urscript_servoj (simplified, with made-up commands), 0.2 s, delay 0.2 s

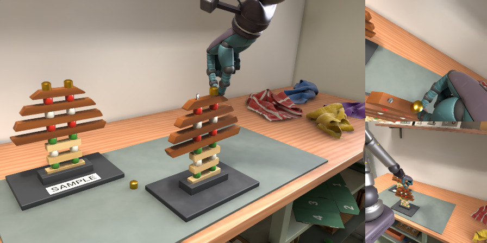R joints -56 26 -47 128 -1 0 34, 467 60 245, 0 0 -100, 97 -26 0, 0, tips 14 38 123, 18 55 124, 7 44 72, -10 41 65, -21 40 58. Torso joints 852. Base. Camera 29 537 394, 71 -62 -33, -64 -77 4
servoj([-0.9695, 0.4600, -0.8164, 2.2417, -0.0187, 0.0077, 0.5882])
rq_move(255)
set_thumb([0.014, 0.038, 0.123])
set_index([0.018, 0.055, 0.124])
set_middle([0.007, 0.044, 0.072])
set_ring([-0.010, 0.041, 0.065])
set_little([-0.021, 0.040, 0.058])
set_torso([0.852])
set_base([0.000, 0.000, 0.0000])

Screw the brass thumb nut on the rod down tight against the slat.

servoj([-0.9706, 0.4609, -0.8166, 2.2413, -0.0179, 0.0083, 0.5889])
rq_move(224)
set_thumb([0.017, 0.027, 0.124])
set_index([0.015, 0.066, 0.125])
set_middle([0.007, 0.044, 0.071])
set_ring([-0.010, 0.041, 0.064])
set_base([0.000, 0.000, 0.0001])
